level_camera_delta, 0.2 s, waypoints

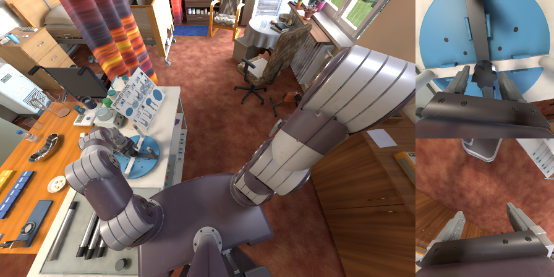R 331 532 299, 0 100 -1, -74 1 67, 94. L -506 847 385, 0 100 0, 44 0 90, 66. Base. Camera 927, 0 87 50, 100 0 0

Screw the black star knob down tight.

R500500500 L500500500500447500500 B500500500
